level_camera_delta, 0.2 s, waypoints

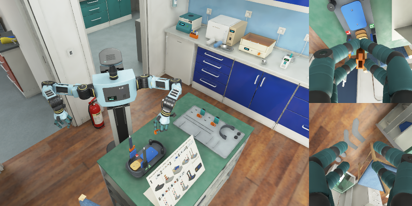R -645 1080 967, 0 100 0, 100 0 1, 37, tips 19 -27 132, 19 27 131, -19 27 131, -19 -27 131. L 25 1010 856, -26 95 -13, 48 1 -88, 0, tips 19 5 130, 19 -6 130, -19 -13 131, -19 12 131. Base. Camera 1314, 0 67 74, 100 1 0

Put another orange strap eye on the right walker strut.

R500500500500500500501i500500500m500500500r500500500 L459475444499481500500t499493497i500512494m500515494r500485493 B500500500
